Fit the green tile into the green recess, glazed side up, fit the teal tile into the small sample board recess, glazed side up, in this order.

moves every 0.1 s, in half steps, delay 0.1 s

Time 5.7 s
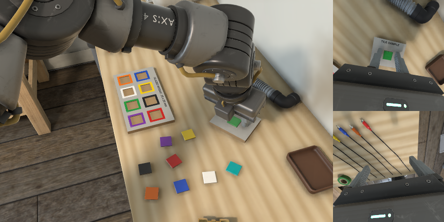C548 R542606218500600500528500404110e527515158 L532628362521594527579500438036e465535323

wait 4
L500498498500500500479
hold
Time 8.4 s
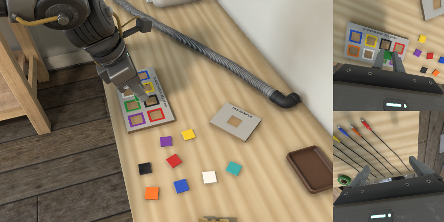C548 R542606217500600500528500404110e527515158 L477621375533594510530500405024e403538333

L490522503500502502500
L500516500
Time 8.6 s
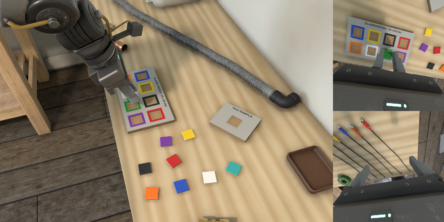C548 R542606218500600500528500404110e527515158 L474624376533594509528500404024e403539333

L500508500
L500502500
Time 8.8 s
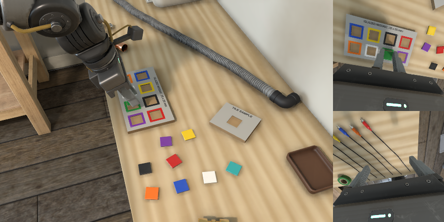C548 R542606218500600500528500404110e527515158 L474625376533594509528500404024e403540333

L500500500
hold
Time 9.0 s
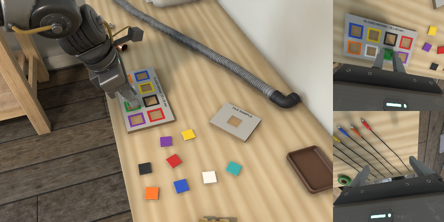C548 R542606218500600500528500404110e527515158 L474625376533594509528500404024e403540333

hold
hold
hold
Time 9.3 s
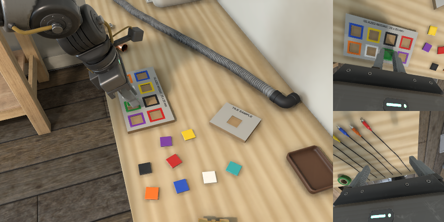C548 R542606218500600500528500404110e527515158 L474625376533594509528500404024e403540333

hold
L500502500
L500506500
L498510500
